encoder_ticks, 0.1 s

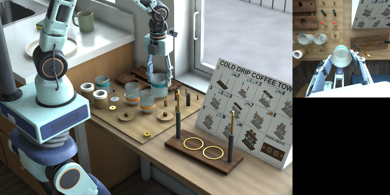R joints 23 16 -1 119 1 45 -38, 402 -157 990, 0 1 -100, 25 -97 -1, 66. Torso joints 383. Base. Camera -690 -1292 1881, 57 63 -53, 73 -69 -4
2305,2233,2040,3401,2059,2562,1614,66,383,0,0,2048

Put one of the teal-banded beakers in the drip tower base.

2327,2222,2035,3317,2052,2655,1564,56,383,0,0,2048
